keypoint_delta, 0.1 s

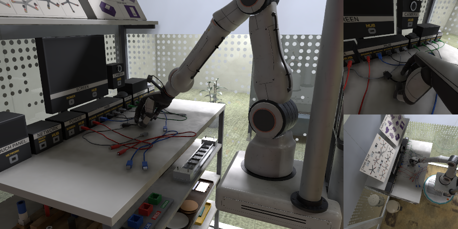R -153 412 1164, -48 86 -19, -36 1 93, 14, tips 25 42 155, 24 92 157, 9 61 105, -14 57 94, -31 55 85. Base. Camera 415, 0 30 95, 100 1 0

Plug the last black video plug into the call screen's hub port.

R500501495494498501495498511t499500501i500500500m500501500r500500500l501501500 B500500500
